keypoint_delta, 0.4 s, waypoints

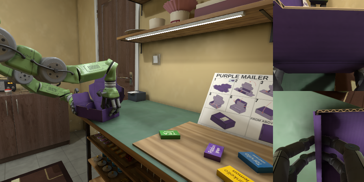R -140 261 824, 0 100 0, -83 0 55, 3, tips 19 -10 143, 18 9 143, -18 9 143, -18 -10 143. L -307 261 937, 80 21 -56, -57 0 -82, 126, tips 18 90 134, 18 -86 139, -18 -72 145, -18 77 143. Base. Camera 1136, 0 16 99, 100 -1 0

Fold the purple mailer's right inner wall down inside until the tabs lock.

R500505501495500502503500497t500522487i500469480m500468479r500533478 L501501500500499499499499500t500500500i500503502m500535506r500459508 B500500500
